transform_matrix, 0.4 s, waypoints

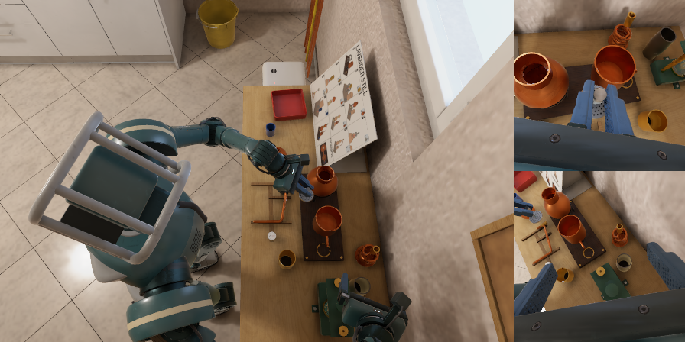R 487 -289 408, 41 53 -74, 78 -62 0, 110. L 478 32 242, 56 -43 -71, -61 -79 1, 14. Base. Camera 225 -287 1233, 11 39 -91, 96 -29 -1
right matrix: 0.461 0.785 0.414 0.487 0.580 -0.620 0.529 -0.289 0.672 -0.004 -0.741 0.408; gripper: 0.110
left matrix: 0.566 -0.607 0.558 0.478 -0.423 -0.795 -0.435 0.032 0.708 0.010 -0.706 0.242; gripper: 0.014
base: 0.000 0.000 0.000

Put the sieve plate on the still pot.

left matrix: 0.606 -0.517 0.605 0.556 -0.362 -0.856 -0.368 0.083 0.708 0.004 -0.706 0.244; gripper: 0.001
